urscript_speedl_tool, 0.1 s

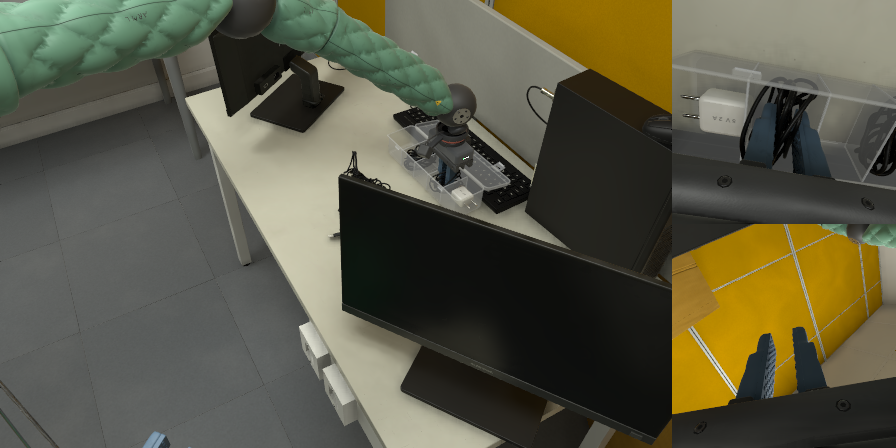R -138 406 166, 40 -3 92, -91 -11 39, 17. L 211 917 1017, 0 100 0, -45 0 89, 15. Camera 951, -4 72 69, 100 5 0

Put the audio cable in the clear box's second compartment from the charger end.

speedl(in_tool([0.000, 0.000, 0.000, 0.00, 0.00, 0.00]), a=5) # right
rq_move(215) # right
speedl(in_tool([0.003, 0.001, -0.012, -0.02, -0.05, 0.00]), a=5) # left
rq_move(212) # left
